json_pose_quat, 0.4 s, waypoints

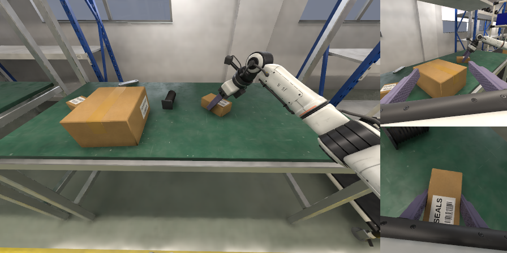R 693 -116 27, 40 37 -84, 68 -74 0, 73. L 367 434 214, 74 -67 -7, -66 -75 10, 128. Camera 154 1 359, 75 1 -67, 1 -100 0
{"right": {"position": [0.693, -0.116, 0.027], "rotation": [0.103, -0.893, -0.349, -0.266], "gripper": 0.073}, "left": {"position": [0.367, 0.434, 0.214], "rotation": [0.276, 0.696, -0.226, 0.624], "gripper": 0.128}}

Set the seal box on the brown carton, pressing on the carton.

{"right": {"position": [0.693, -0.115, 0.037], "rotation": [0.072, -0.927, -0.244, -0.275], "gripper": 0.064}}
